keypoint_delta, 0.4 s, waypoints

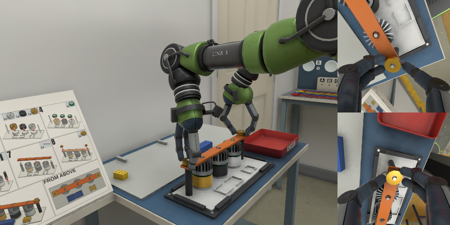R 218 272 834, 10 99 -4, 92 -11 -39, 26, tips 0 -22 144, 12 19 146, -12 21 146. L 38 272 624, -2 99 10, 23 10 -97, 31, tips 0 25 145, 12 -23 146, -12 -23 147. Base. Camera 375, -1 24 97, 100 4 0

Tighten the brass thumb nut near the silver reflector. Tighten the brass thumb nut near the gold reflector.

R500500501496501501504500498t500498502i500501501m500496501 L499501499498499510503500492t500495500i500505500m500505500 B501500500
